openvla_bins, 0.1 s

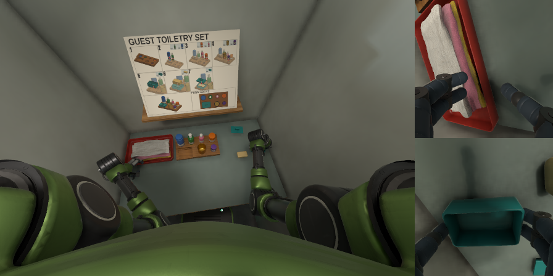R 359 66 971, 7 31 95, -99 -7 10, 89, tips 0 -53 146, 12 53 147, -12 53 147. L -416 177 839, 15 -2 99, -24 97 5, 43, tips 0 31 146, 12 -29 146, -12 -30 147. Base. Head 0 60. Camera 1711, 0 -50 -87

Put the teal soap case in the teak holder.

128 127 127 128 128 128 150 128 128 128 128 128 128 128 128 128 128 128 128 128 128 128 88 128 128 128 128 128 128 128 128 128 128 128 128 128 128
